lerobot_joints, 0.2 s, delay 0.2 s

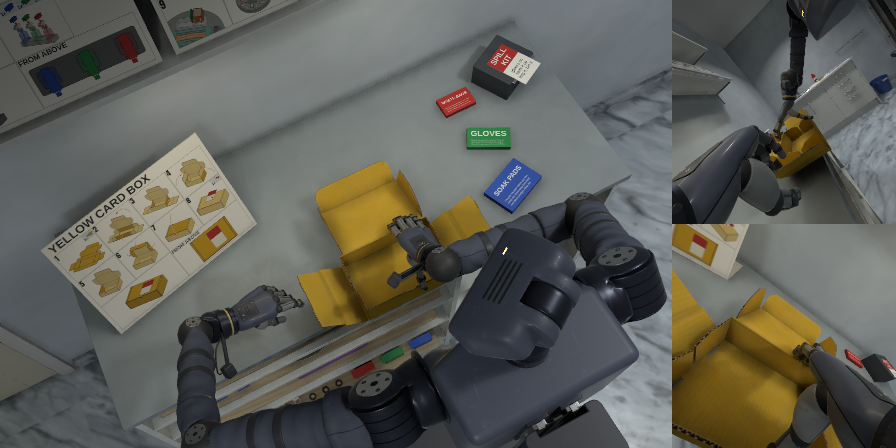R joints 40 24 -83 113 4 -89 88, 425 -9 911, 4 6 -100, 100 -5 4, 96, tips 15 -37 105, 21 130 107, 4 130 108, -12 131 104, -31 125 83. L joints 42 67 -73 78 -23 70 63, 419 289 961, 0 -57 -82, 0 82 -57, 28, tips 16 -17 124, 15 -77 125, 6 -44 74, -10 -40 66, -21 -39 59. Torso joints 831. Base. Camera -132 300 2530, 40 -11 -91, -45 -89 -9
{"right_j1.pos": 40.2, "right_j2.pos": 23.5, "right_j3.pos": -83.3, "right_j4.pos": 112.9, "right_j5.pos": 3.7, "right_j6.pos": -88.7, "right_j7.pos": 88.1, "right_grip.pos": 100, "right_thumb_x.pos": 14.8, "right_thumb_y.pos": -36.8, "right_thumb_z.pos": 105.5, "right_index_x.pos": 20.9, "right_index_y.pos": 130.1, "right_index_z.pos": 107.1, "right_middle_x.pos": 3.9, "right_middle_y.pos": 130.3, "right_middle_z.pos": 108.4, "right_ring_x.pos": -12.2, "right_ring_y.pos": 130.7, "right_ring_z.pos": 104.0, "right_little_x.pos": -30.8, "right_little_y.pos": 125.0, "right_little_z.pos": 83.2, "left_j1.pos": 41.8, "left_j2.pos": 67.0, "left_j3.pos": -73.2, "left_j4.pos": 78.2, "left_j5.pos": -23.1, "left_j6.pos": 70.4, "left_j7.pos": 62.8, "left_grip.pos": 30, "left_thumb_x.pos": 15.5, "left_thumb_y.pos": -16.9, "left_thumb_z.pos": 124.5, "left_index_x.pos": 15.2, "left_index_y.pos": -76.9, "left_index_z.pos": 125.2, "left_middle_x.pos": 6.2, "left_middle_y.pos": -43.7, "left_middle_z.pos": 74.0, "left_ring_x.pos": -10.1, "left_ring_y.pos": -40.0, "left_ring_z.pos": 66.2, "left_little_x.pos": -21.3, "left_little_y.pos": -39.4, "left_little_z.pos": 59.2, "t1.pos": 830.8, "forward.pos": 0.0, "left.pos": 0.0, "turn_left.pos": 0.0}

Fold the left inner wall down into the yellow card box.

{"right_j1.pos": 39.9, "right_j2.pos": 23.6, "right_j3.pos": -83.2, "right_j4.pos": 112.3, "right_j5.pos": 4.6, "right_j6.pos": -88.2, "right_j7.pos": 88.0, "right_grip.pos": 100, "right_thumb_x.pos": 14.5, "right_thumb_y.pos": -33.1, "right_thumb_z.pos": 109.2, "right_index_x.pos": 20.8, "right_index_y.pos": 130.1, "right_index_z.pos": 107.2, "right_middle_x.pos": 3.5, "right_middle_y.pos": 116.3, "right_middle_z.pos": 114.6, "right_ring_x.pos": -12.1, "right_ring_y.pos": 131.3, "right_ring_z.pos": 103.9, "right_little_x.pos": -30.8, "right_little_y.pos": 125.6, "right_little_z.pos": 83.6, "left_j1.pos": 37.8, "left_j2.pos": 56.5, "left_j3.pos": -74.8, "left_j4.pos": 59.2, "left_j5.pos": -15.2, "left_j6.pos": 82.3, "left_j7.pos": 51.4, "left_grip.pos": 30, "left_thumb_x.pos": 15.8, "left_thumb_y.pos": -16.4, "left_thumb_z.pos": 124.4, "left_index_x.pos": 15.4, "left_index_y.pos": -76.5, "left_index_z.pos": 125.3, "left_middle_x.pos": 6.3, "left_middle_y.pos": -43.7, "left_middle_z.pos": 74.1, "left_ring_x.pos": -10.1, "left_ring_y.pos": -39.9, "left_ring_z.pos": 66.2, "left_little_x.pos": -21.0, "left_little_y.pos": -39.5, "left_little_z.pos": 59.3, "t1.pos": 829.6, "forward.pos": 0.0, "left.pos": 0.0, "turn_left.pos": 0.0}
